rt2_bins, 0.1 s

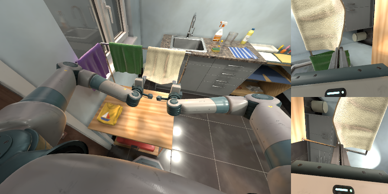R 667 -56 1135, 97 0 -25, 25 1 97, 3. L 666 161 1134, 97 1 -26, -26 0 -97, 4. Base. Head 14 52. Camera 129 19 1620, 59 15 -79, 24 -97 0

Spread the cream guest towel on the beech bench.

0 124 129 137 128 140 128 254 125 129 137 129 140 128 244 128 128 128 128 128
